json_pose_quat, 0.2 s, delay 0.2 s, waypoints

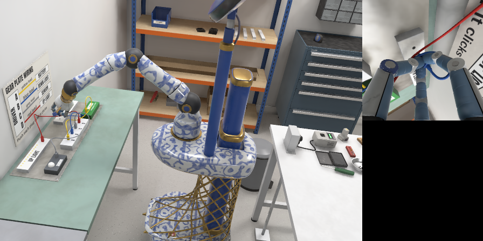R 735 -39 920, 46 -35 -82, 64 -51 58, 2, tips 0 -5 143, 11 2 145, -10 2 145. Base. Camera 44 1389 1895, 3 -84 -55, -99 -9 9
{"arm": {"position": [0.735, -0.039, 0.920], "rotation": [0.269, 0.857, 0.417, 0.138], "gripper": 0.002, "thumb": [0.000, -0.005, 0.143], "index": [0.011, 0.002, 0.145], "middle": [-0.010, 0.002, 0.145]}, "base": [0.000, 0.000, 0.000]}

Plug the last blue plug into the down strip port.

{"arm": {"position": [0.736, -0.039, 0.914], "rotation": [0.264, 0.895, 0.341, 0.111], "gripper": 0.013, "thumb": [0.000, 0.008, 0.134], "index": [-0.015, -0.009, 0.127], "middle": [0.016, -0.009, 0.126]}}
